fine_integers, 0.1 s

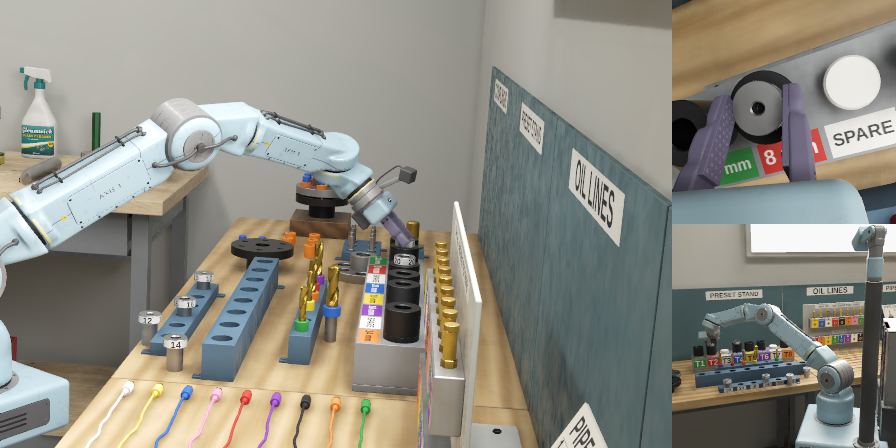R 739 -365 139, 28 -65 -71, -92 -40 0, 35. Base. Camera -975 -1392 563, 81 56 -20, 57 -82 6
73873,-36465,13893,21473,-14129,8948,3513,0,0,0

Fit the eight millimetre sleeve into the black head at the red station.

73880,-36467,13797,21495,-14096,8838,4526,4,1,1
